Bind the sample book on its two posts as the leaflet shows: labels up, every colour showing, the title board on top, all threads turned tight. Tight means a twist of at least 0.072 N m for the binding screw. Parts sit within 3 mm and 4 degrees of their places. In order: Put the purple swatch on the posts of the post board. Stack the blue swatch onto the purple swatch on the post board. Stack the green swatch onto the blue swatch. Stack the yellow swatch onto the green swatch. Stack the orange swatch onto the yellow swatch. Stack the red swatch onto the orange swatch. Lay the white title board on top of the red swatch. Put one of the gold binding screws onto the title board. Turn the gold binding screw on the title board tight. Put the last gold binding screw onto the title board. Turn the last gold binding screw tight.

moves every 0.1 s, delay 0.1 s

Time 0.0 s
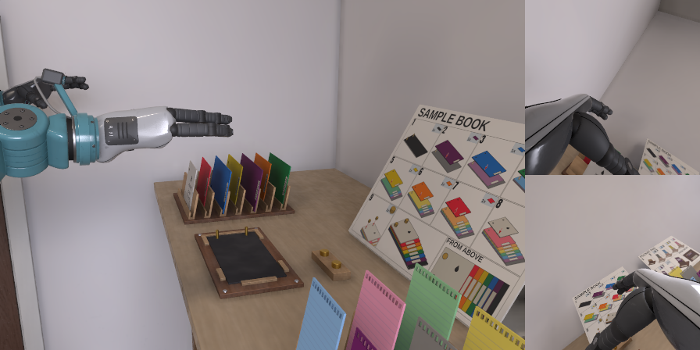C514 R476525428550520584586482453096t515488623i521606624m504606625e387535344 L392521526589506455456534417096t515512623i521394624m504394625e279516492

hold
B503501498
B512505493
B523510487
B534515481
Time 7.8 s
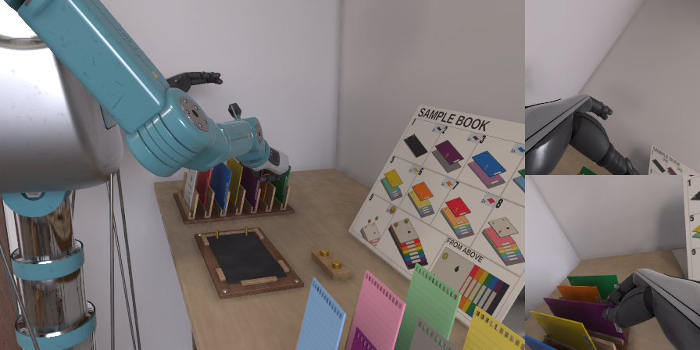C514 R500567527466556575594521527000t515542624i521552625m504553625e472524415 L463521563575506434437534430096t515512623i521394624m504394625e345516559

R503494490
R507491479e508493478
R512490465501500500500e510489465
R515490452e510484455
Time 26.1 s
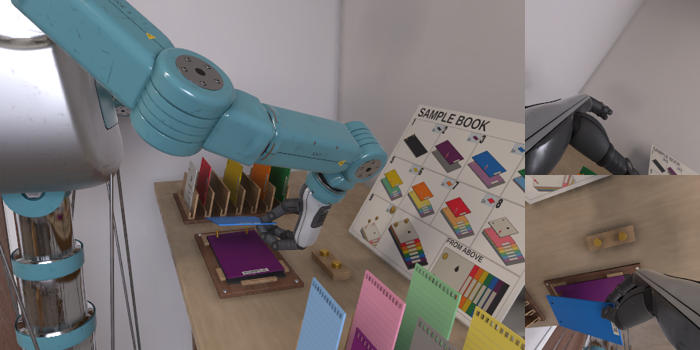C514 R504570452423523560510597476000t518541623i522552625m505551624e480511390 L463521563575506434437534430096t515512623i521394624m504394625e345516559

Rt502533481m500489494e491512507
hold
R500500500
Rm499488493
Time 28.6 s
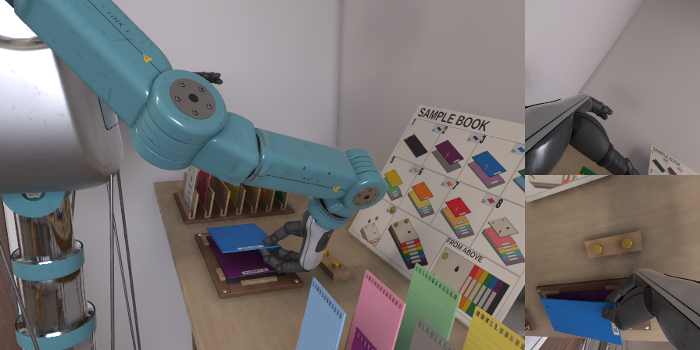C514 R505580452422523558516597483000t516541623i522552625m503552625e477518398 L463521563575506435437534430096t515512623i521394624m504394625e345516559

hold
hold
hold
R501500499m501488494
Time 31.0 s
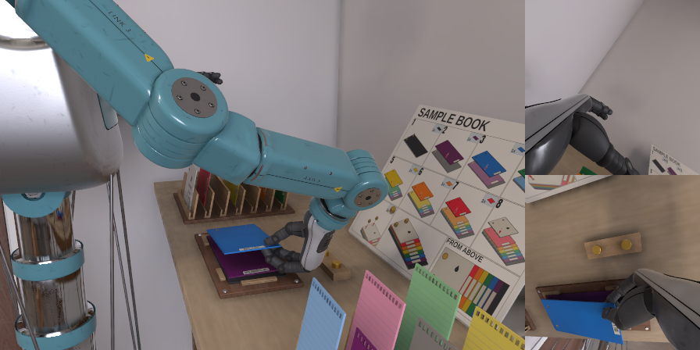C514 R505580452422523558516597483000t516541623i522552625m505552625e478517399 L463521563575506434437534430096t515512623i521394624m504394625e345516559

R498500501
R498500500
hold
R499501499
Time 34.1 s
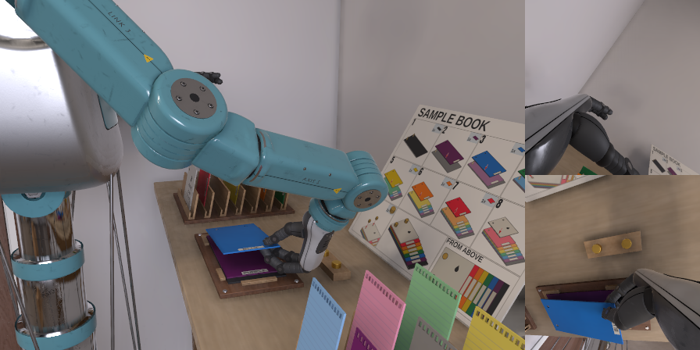C514 R505580452422522558515597484000t516541623i522552625m505552625e477517399 L463521563575506435437534430096t515512623i521394624m504394625e345516559

hold
hold
hold
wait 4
R500496500497500500500
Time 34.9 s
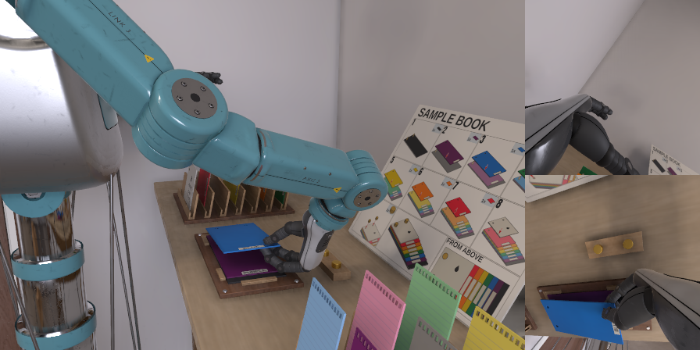C514 R505580452422522558516597484000t516541623i522552625m505552625e478517399 L463521563575506434437534430096t515512623i521394624m504394625e345516559

R500492500494501499500
R500490501493501498500
R499491500494500498500
R500495500
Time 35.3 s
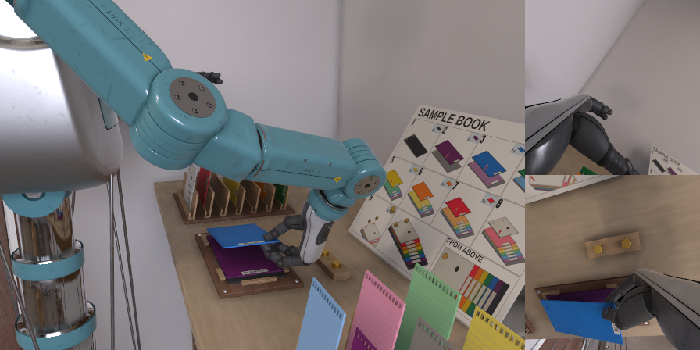C514 R505578452423528557517596477000t516541623i522552625m505552625e477517397 L463521563575506434437534430096t515512623i521394624m504394625e345516559

hold
hold
hold
hold
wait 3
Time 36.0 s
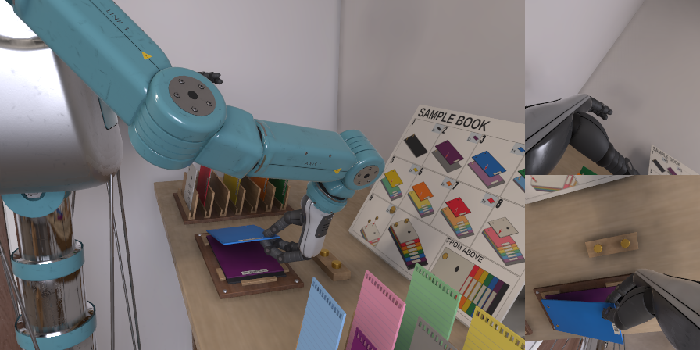C514 R505576452423530556518595474000t516541623i522552625m505552625e477517396 L463521563575506434437534430096t515512623i521394624m504394625e345516559

hold
R500502500499500501500
R500505500
R500508500501500501500
R500509500503500501500
hold
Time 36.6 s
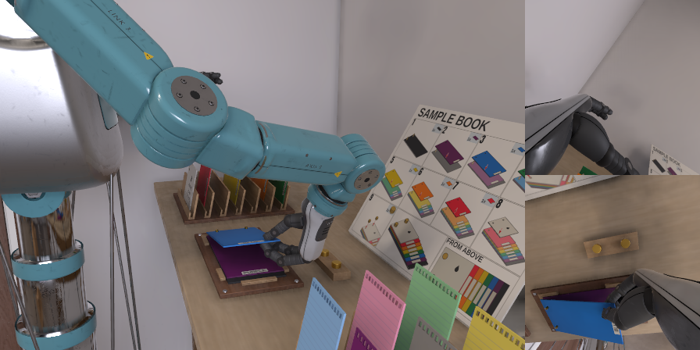C514 R505578452422529556517595474000t516541623i522552625m505552625e478517398 L463521563575506434437534430096t515512623i521394624m504394625e345516559

R500502500
hold
hold
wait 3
R500500500499500499500t500517493i498488495m500493497
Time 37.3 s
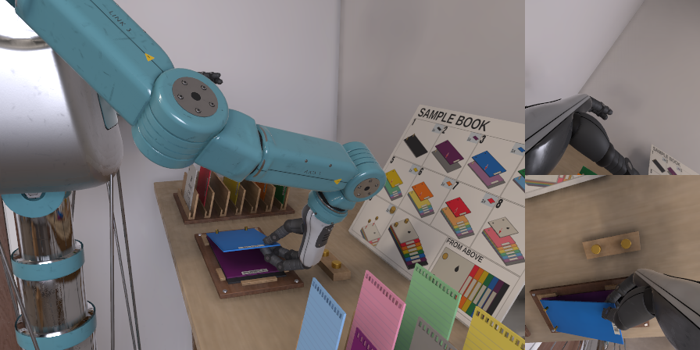C514 R505580452422527556516596476000t516541623i522552625m505552625e478517399 L463521563575506434437534430096t515512623i521394624m504394625e345516559

R500499500498500497500t501500500i500499500m500499500
R500499500494499493500t500499500i500501500m500501500
R499499500491499489500t500499500i500501500m500502500
R499500500489499486500t499499499i500502499m500502499
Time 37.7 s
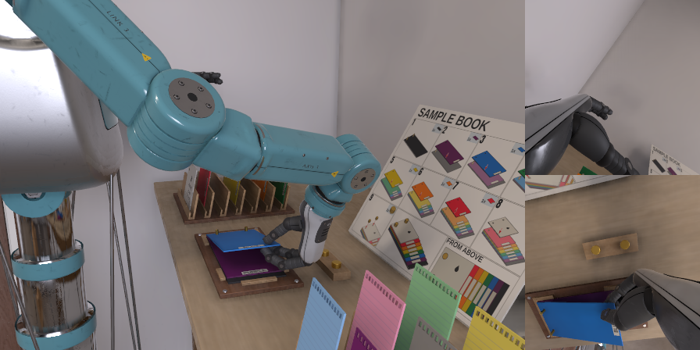C514 R505580452424537554523593470000t516538624i522553626m504553625e477517396 L463521563575506434437534430096t515512623i521394624m504394625e345516559

R499501499489498485500t500498499i500502499m500503499
R500501499490498486500t499494500i500508499m500507499
R500500497491499489500t499493501i499508500m500506500
R502500493495500494500t499496501i499505501
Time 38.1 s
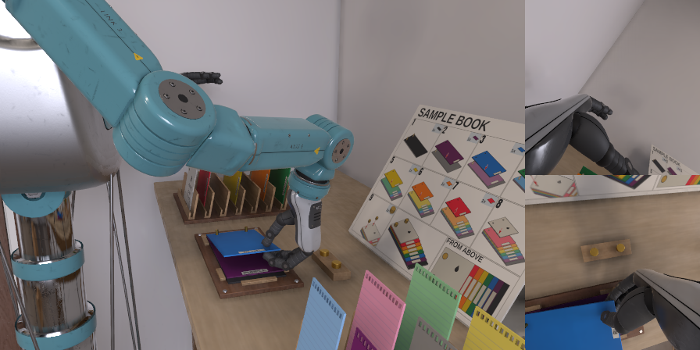C514 R505581451433559545542580458009t516535623i522558625m504558624e475518391 L463521563575506434437534430096t515512623i521394624m504394625e345516559

R503500489498500498500
R504500487m500501501
R503498486
R502493490502499498500
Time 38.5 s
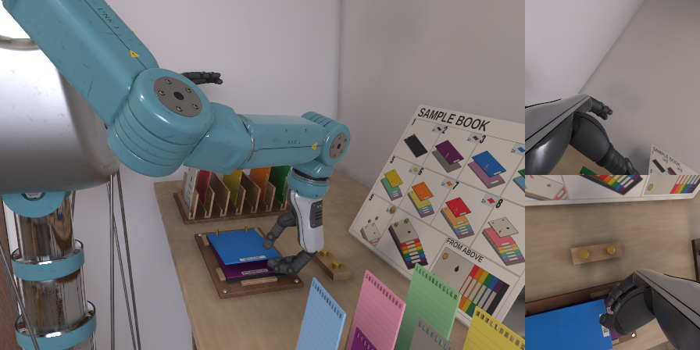C514 R507581446435563543545577455015t515532624i521562626m504561625e474517388 L463521563575506434437534430096t515512623i521394624m504394625e345516559

R501486496505497495500
R502479501509496492500
R505474506513494489500e494491478
R512477519517492486500
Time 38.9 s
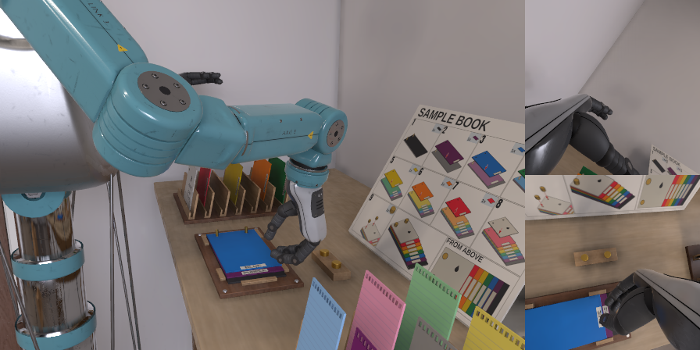C514 R508574445439565546554576465015t515532624i521561626m504562626e472515382 L463521563575506434437534430096t515512623i521394624m504394625e345516559

R518483532521491484500
R523488542523490483500
R526490545524490483500
R527491547524490483500
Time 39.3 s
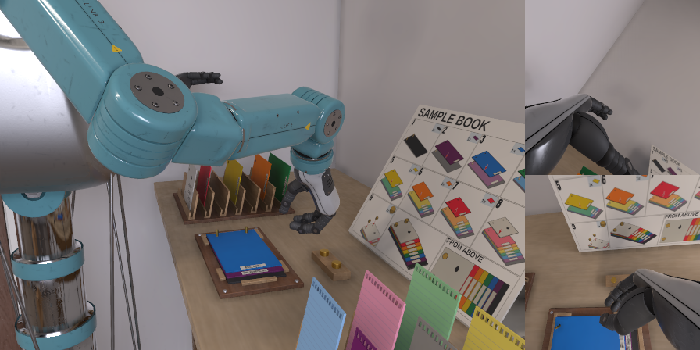C514 R516567460447562557574567496015t515532624i521561626m504562626e471515380 L463521563575506435437534430096t515512623i521394624m504394625e345516559

R527491547524491482500
R521491550521492483500
R514492553516494485500
R504493558510498488500
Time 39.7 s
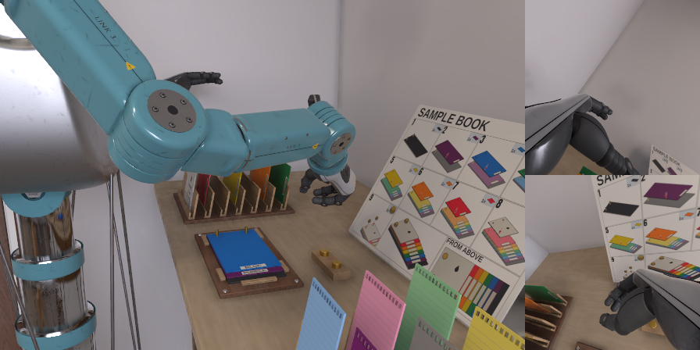C514 R526563481452554569586544525015t515532624i521561626m504562626e472520392 L463521563575506435437534430096t515512623i521394624m504394625e345516559

R496493561506501490500
R491492563503502490500
R490492562502502491500
R490496557502502492500
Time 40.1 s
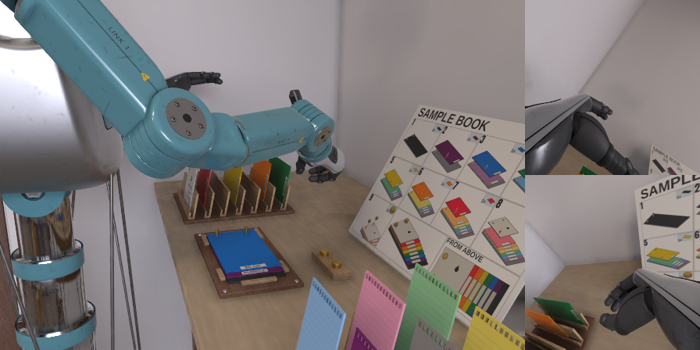C514 R525560507460555573592528528015t515532624i521561626m504562626e473523408 L463521563575506435437534430096t515512623i521394624m504394625e345516559

R490500549502502494500
R492503534501501496500
R494504519
R497504508
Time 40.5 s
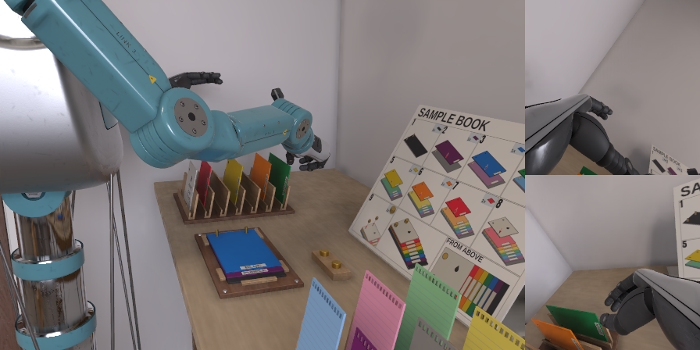C514 R521560525465556575594521527015t515532624i521561626m504562626e471524423 L463521563575506435437534430096t515512623i521394624m504394625e345516559

hold
hold
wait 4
R496507508
R492514516
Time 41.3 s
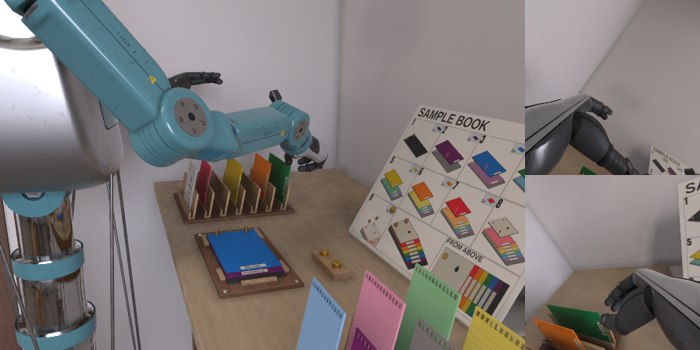C514 R521561526466556575594521527015t515532624i521561626m504562626e470524425 L463521563575506434437534430096t515512623i521394624m504394625e345516559

R491515520
R493512517
R495509512e500496510
R496506508501501500500e502496505
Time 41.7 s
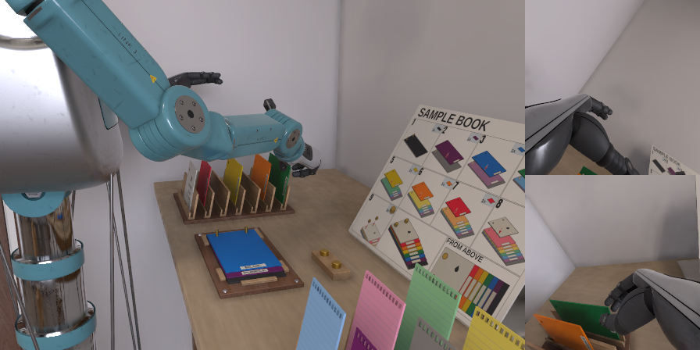C514 R517566533465556575594521527015t515532624i521561626m504562626e468524432 L463521563575506435437534430096t515512623i521394624m504394625e345516559

hold
R499501501500500500500
R500500500
hold
Rt500502501i500496500m500497500
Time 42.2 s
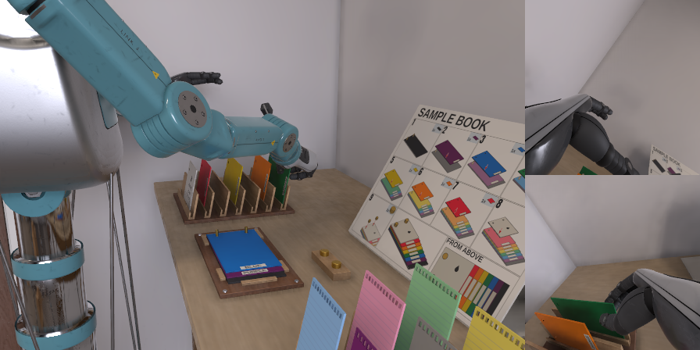C514 R516568535466556576594521527015t515532624i521561626m504562626e469523433 L463521563575506434437534430096t515512623i521394624m504394625e345516558

Rt500504501i500494500m500495500
Rt500505500i500494500m500494500
Rt500506500i500494500m500494500
Rt500506500i500494500m500494500
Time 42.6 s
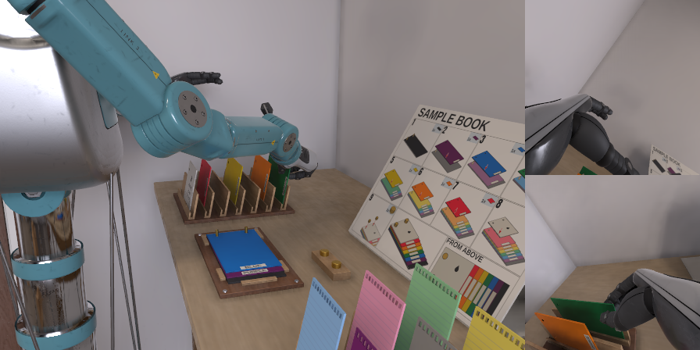C514 R516568535466556576594521527005t515536625i521556626m504557626e469523433 L463521563575506435437534430096t515512623i521394624m504394625e345516558

Rt500505500m500495500
Rt500502499i500497499m500499499
Rt502516493i499489495m500495496
R500500500t504530485i498481490m500491494
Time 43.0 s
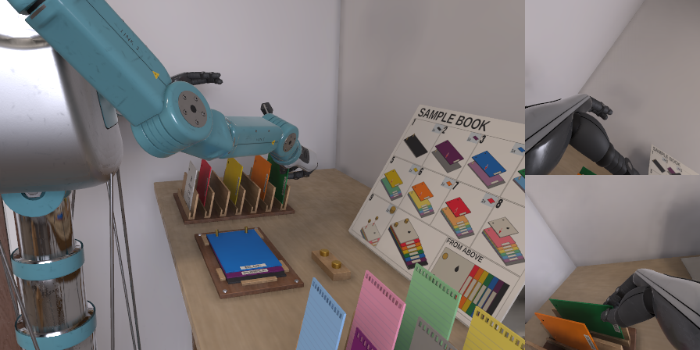C514 R516568535466556576594521527000t515538625i521551626m504553626e469523433 L463521563575506434437534430096t515512623i521394624m504394625e345516558

R501498499t506540477i497477486m501488493
R503494495m501489494
R507491482i497476486
R511490467t505537479m499488494
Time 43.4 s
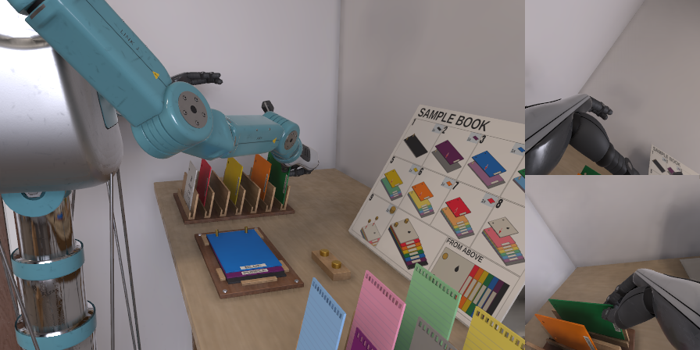C514 R517566533466556576594521527000t515540624i522551625m506552624e469523432 L463521563575506434437534430096t515512623i521394624m504394625e345516559

R515489452
R518490443
R520490439
R519490439
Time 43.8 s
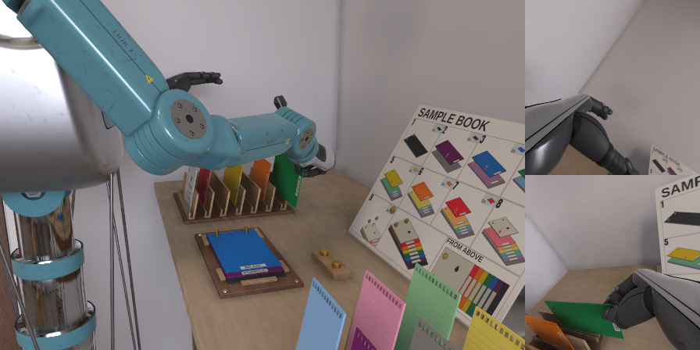C514 R524562512466556576594521527000t515540624i522551625m507552625e471524416 L463521563575506434437534430096t515512623i521394624m504394625e345516559

R516492441499500502500e505490454
R511494445497500506500
R501498455494502513500
R490502465490503521500
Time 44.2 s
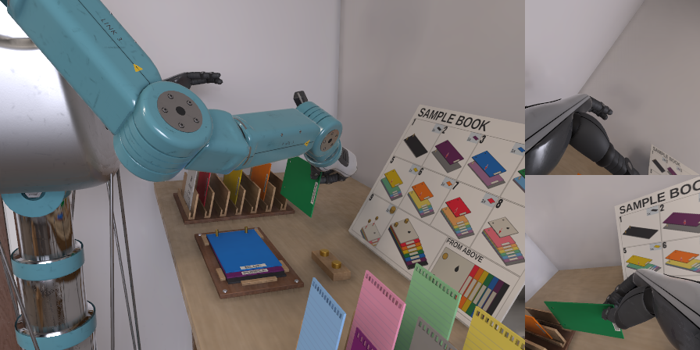C514 R530559488464556574593527525000t515540624i522551625m507552625e473521396 L463521563575506434437534430096t515512623i521394624m504394625e345516559

R482506472487503526500
R479508475486504528500
R477509476486504529500
R477509475486504529500
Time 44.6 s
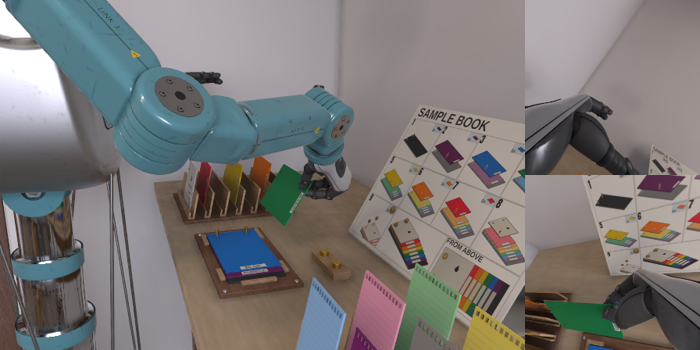C514 R522561476447553567577563512000t515540624i522551625m507552625e475517390 L463521563575506434437534430096t515512623i521394624m504394625e345516559

R477509475485504530500
R477509475485504530500
R477510475485504529500t506537479m498487493
R477510475486503528500
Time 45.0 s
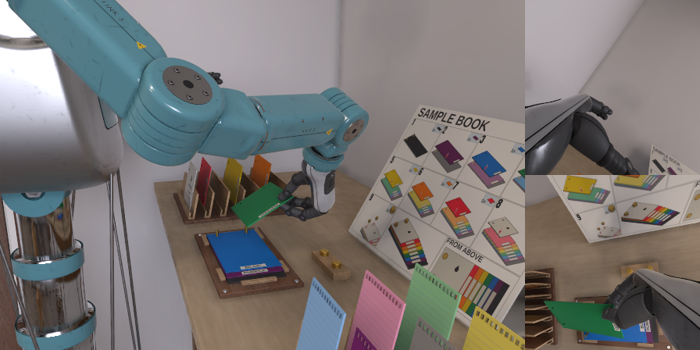C514 R511564465431539561544589492000t515540624i522551625m507552625e477514389 L463521563575506434437534430096t515512623i521394624m504394625e345516559

R480511479488503525500
R484512484490502520500
R491511491494501512500
R497509497
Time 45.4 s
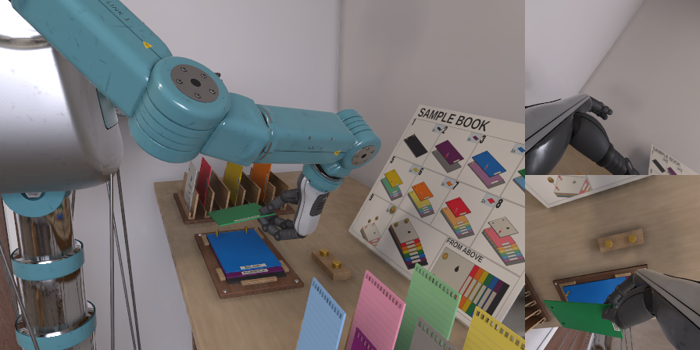C514 R503568456423525559512596475000t516540624i522551625m507552625e479514392 L463521563575506435437534430096t515512623i521394624m504394625e345516559

R499505500499500501500
R499502500
hold
hold
hold
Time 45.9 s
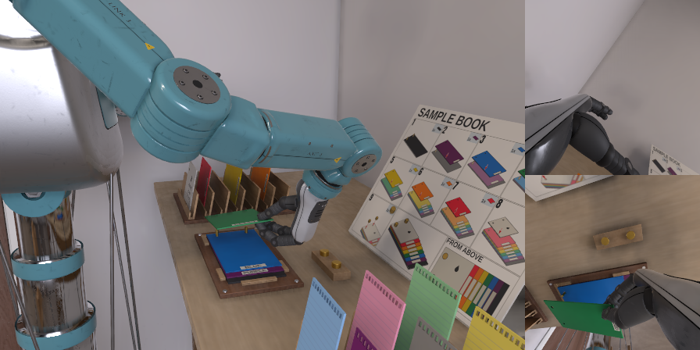C514 R503570456423524559510596474000t516540624i522551625m507552625e479514394 L463521563575506434437534430096t515512623i521394624m504394625e345516559

Rt507537479i497476487m498486492
hold
hold
Ri497474486m502490495
hold
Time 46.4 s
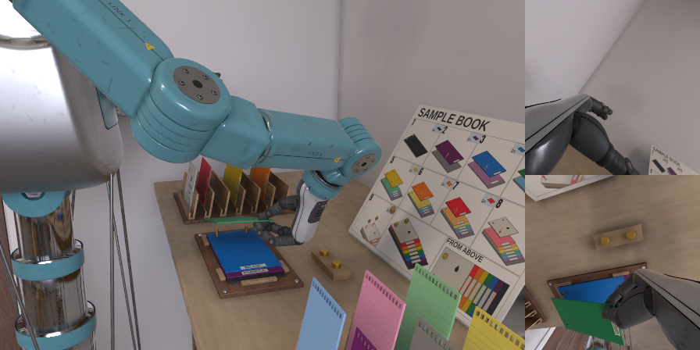C514 R503570456423525559511596474000t516541624i521552626m502551624e479514394 L463521563575506434437534430096t515512623i521394624m504394625e345516559

hold
R504507500503500498500m500488494
R507513499505499496500
R505513499504499496500m498487493
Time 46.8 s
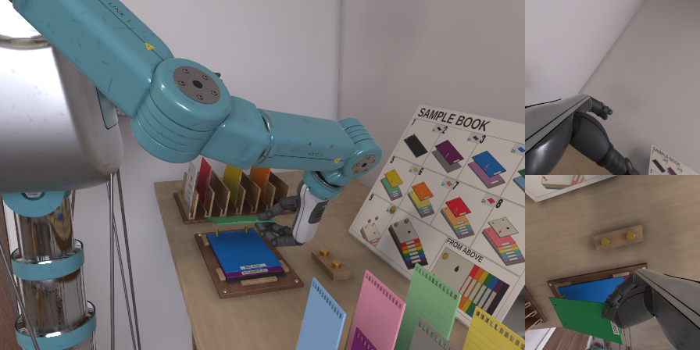C514 R503571456423524559512596475000t517541624i522552626m507552625e479514394 L463521563575506434437534430096t515512623i521394624m504394625e345516559

R502509500t505537479m497486492
R500507501
R500505500m499488493
R500505500m502491495
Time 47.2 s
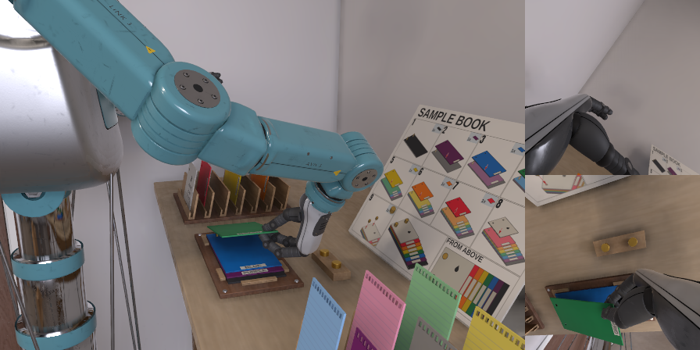C514 R505576456423525559515597479000t516541624i522552626m503551625e479515396 L463521563575506435437534430096t515512623i521394624m504394625e345516559

R500506501
R499505501
R499503501m501489493
R499503501501500500500
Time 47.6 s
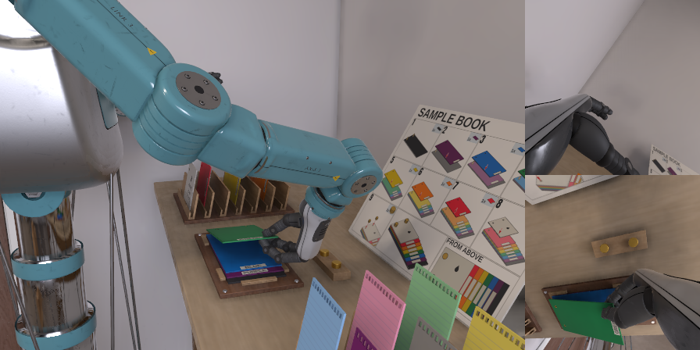C514 R505578456423525559515597479000t517541624i522552626m505552625e479516397 L463521563575506434437534430096t515512623i521394624m504394625e345516559

R500504501502500501500
R500503501
hold
hold
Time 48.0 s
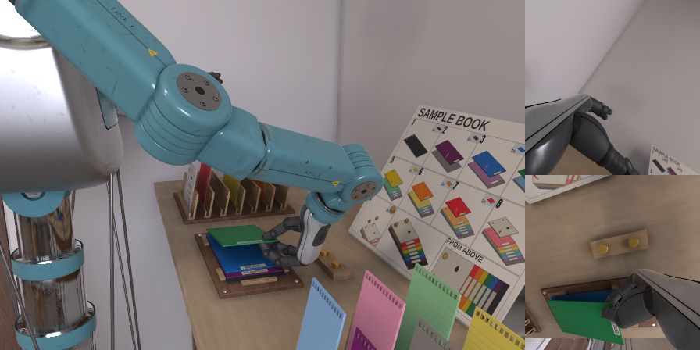C514 R505579455423523560514597480000t517541624i522552626m504552625e479516398 L463521563575506434437534430096t515512623i521394624m504394625e345516559

hold
Rt504536480
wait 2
R499499501500501498500
R498499501500501497500
R498499501499500498500
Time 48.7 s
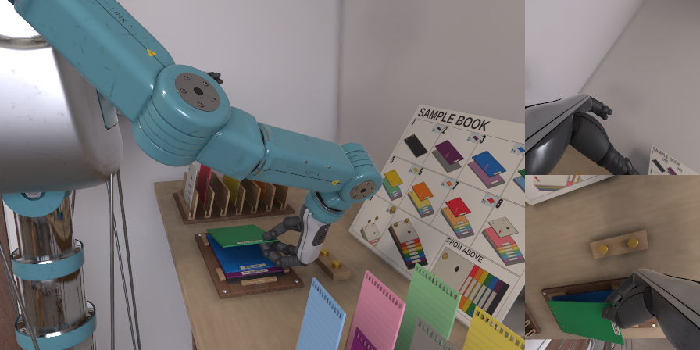C514 R505579455424525560516597480000t516541624i522552626m504552625e478516397 L463521563575506434437534430096t515512623i521394624m504394625e345516559

R499499502498500499500
R500499502497500499500
R499500502497500499500
R499500502
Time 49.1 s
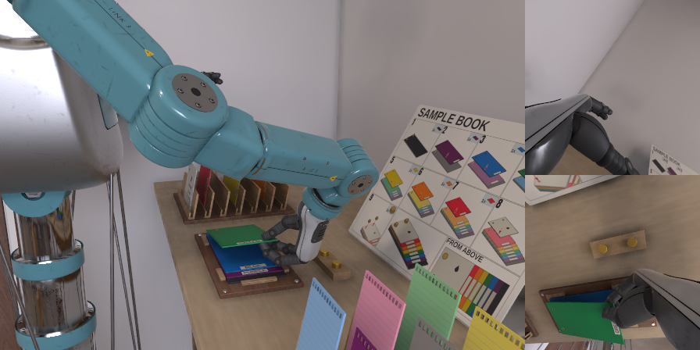C514 R505579455425528559518596477000t516541624i522552626m504552625e478516396 L463521563575506434437534430096t515512623i521394624m504394625e345516559

hold
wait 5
R500500501499500499500t502519492i498486494m500494497
R500500501498500497500t501500500i500499500m500499500e501497494
R500499500495500493500t500499500i500501500m500501500
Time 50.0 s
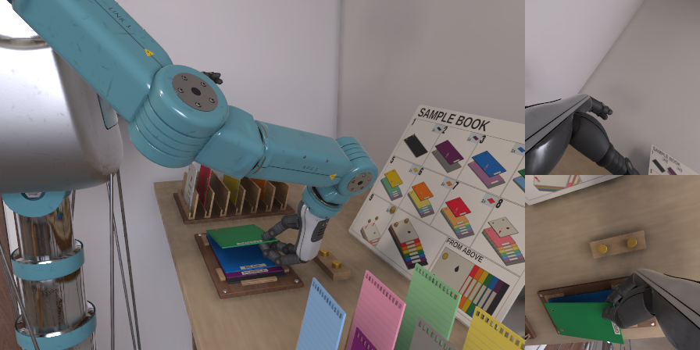C514 R505579455425530559519595476000t516541624i522552626m504553625e478516396 L463521563575506434437534430096t515512623i521394624m504394625e345516559

R499499501491499489500t500499500i500501500m500501500
R498501500489499487500t500499499i500502499m500502499
R499501499488499486500t500498499i500503499m500502499
R500501498490499487500t500493500i500510500m500507500
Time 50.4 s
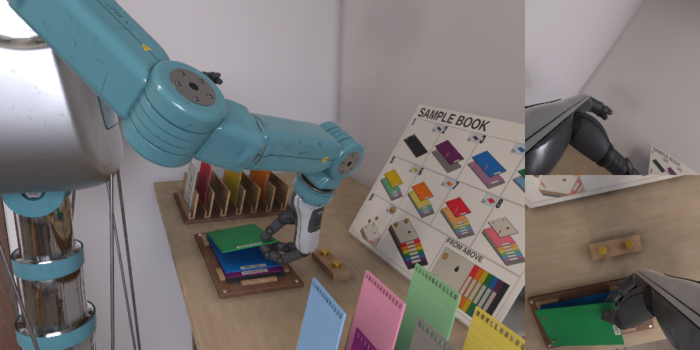C514 R504579455430546554532588466001t516538624i522554626m504555626e477515391 L463521563575506435437534430096t515512623i521394624m504394625e345516559

R501500497492499489500t500492501i499508500
R501500493495499494500t499495501i499505500
R503500489t499499501i499500500m500501500
R504500486t500501500i500499500
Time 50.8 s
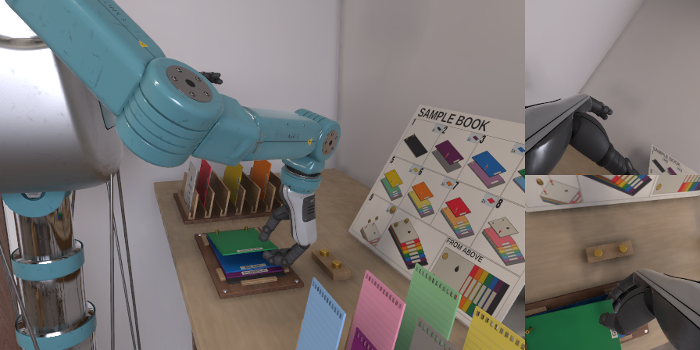C514 R505580454437563546546578456016t516531624i521562626m504562626e477514388 L463521563575506434437534430096t515512623i521394624m504394625e345516559

R504498486t500501500
R502493490502499498500
R501488496504498496500
R500480500507496493500
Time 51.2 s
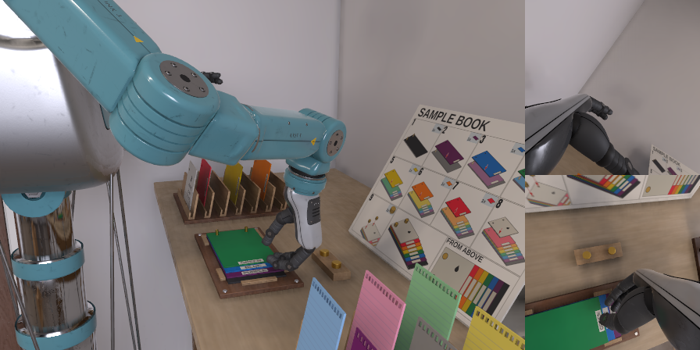C514 R506579448438563546547577457015t515532625i521562626m504562625e476512384 L463521563575506434437534430096t515512623i521394624m504394625e345516559

R499475504511495490500
R499478512515493487500
R499483522519491485500
R499488530521490484500
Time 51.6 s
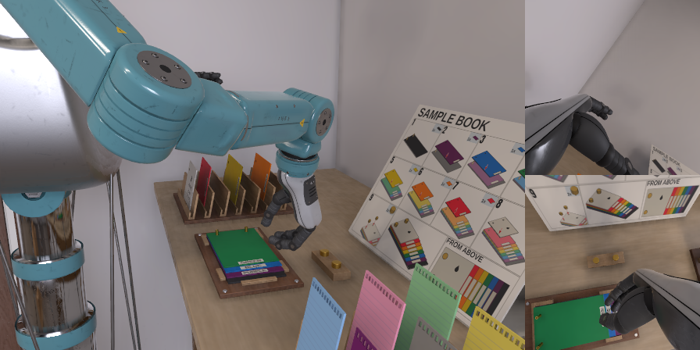C514 R506570450443564551561575473015t515532625i521562626m504562625e473510376 L463521563575506434437534430096t515512623i521394624m504394625e345516559

R499491534522490484500
R499493536523490484500
R499493536523490484500
R498493537521491485500
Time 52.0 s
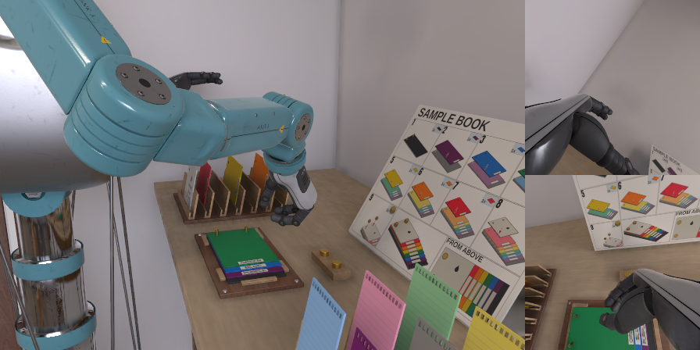C514 R506566465449559563579562506015t515532625i521562626m504562625e468514374 L463521563575506434437534430096t515512623i521394624m504394625e345516559

R497493539519492485500e495513514
R493494545514494487500e498514521
R489494550509498490500
R487493555504501492500
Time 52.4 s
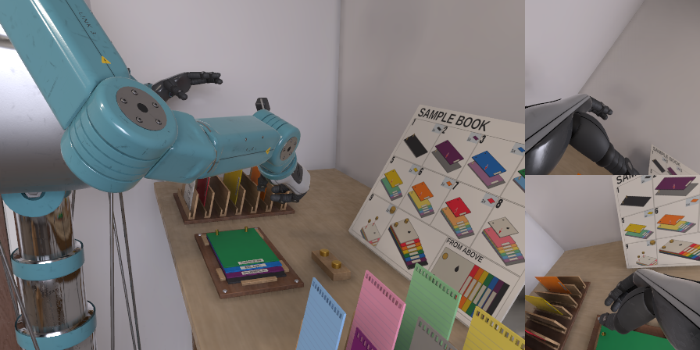C514 R505562482453551572587539530015t515532625i521562626m504562625e465519380 L463521563575506434437534430096t515512623i521394624m504394625e345516559

R484493557501502492500
R484493558500502492500
R484494556501503493500
R486498550501503494500
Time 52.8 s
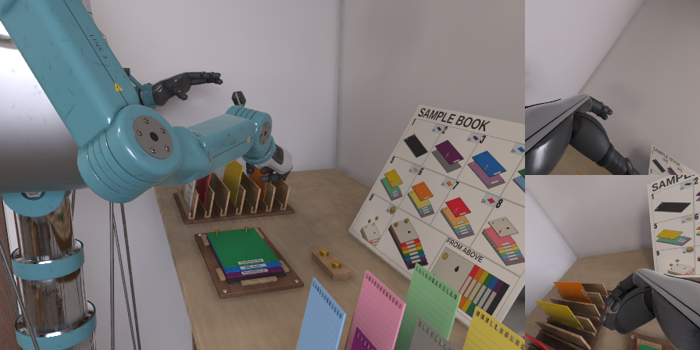C514 R499560506460554574591527530015t515532625i521562626m504562625e463528398 L463521563575506435437534430096t515512623i521394624m504394625e345516558

R487501543500502495500
R490504529
R493505516
R497504507
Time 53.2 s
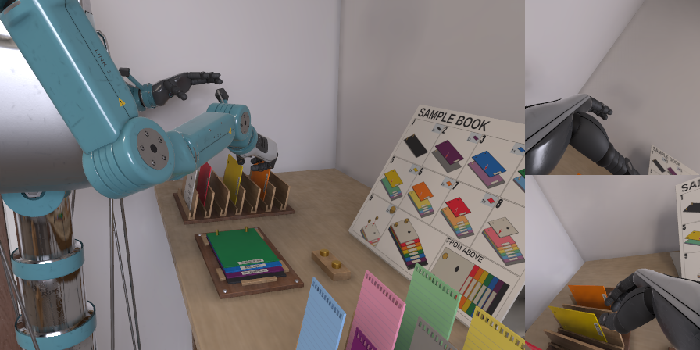C514 R493560524465556575594521528015t515532625i521562626m504562625e458533414 L463521563575506435437534430096t515512623i521394624m504394625e345516558

hold
hold
hold
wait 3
R496507508
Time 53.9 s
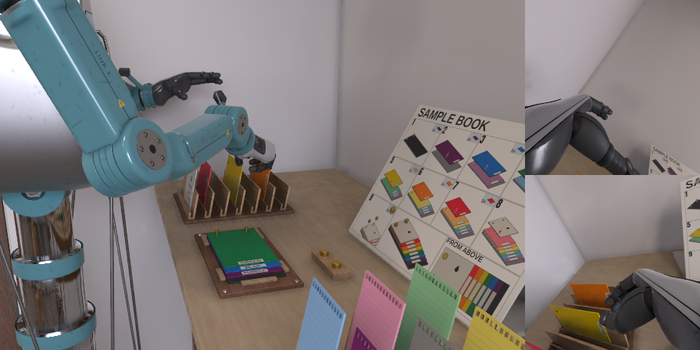C514 R493561526465556575594521527015t515532625i521562626m504562625e457533416 L463521563575506434437534430096t515512623i521394624m504394625e345516558

R492513516
R491514519
R492513517
R494510513
